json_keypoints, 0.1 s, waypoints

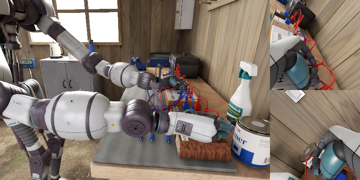R 956 -432 125, 77 60 -21, 61 -79 1, 0, tips 25 45 133, 28 66 135, 9 54 89. L 957 12 86, 93 -14 -34, -14 -99 1, 0, tips 24 -46 135, 28 -70 137, 9 -56 78. Base. Camera 741 -882 377, -9 94 -33, 100 9 0
{"right": {"points": [863.1, -504.1, 150.4, 949.7, -424.3, 125.4, 962.0, -440.0, 125.6], "thumb": [25.4, 45.5, 133.1], "index": [27.7, 66.0, 135.2], "middle": [8.8, 54.2, 88.7]}, "left": {"points": [845.0, 28.1, 126.9, 955.2, 1.6, 86.2, 958.1, 21.4, 86.1], "thumb": [24.3, -46.0, 134.6], "index": [27.7, -70.3, 137.5], "middle": [8.7, -55.9, 78.1]}, "base": [0.0, 0.0, 0.000]}

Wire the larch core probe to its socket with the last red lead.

{"right": {"points": [863.4, -505.3, 143.3, 950.1, -425.5, 118.4, 962.4, -441.4, 118.5], "thumb": [24.3, 49.4, 131.0], "index": [28.9, 60.8, 132.6], "middle": [8.8, 54.1, 88.6]}, "left": {"points": [842.9, 29.6, 120.4, 953.5, 3.4, 80.4, 956.3, 23.2, 80.2], "thumb": [27.7, -70.5, 118.8], "index": [31.9, -46.6, 120.8], "middle": [8.9, -56.3, 79.0]}, "base": [-0.2, 0.0, 0.000]}
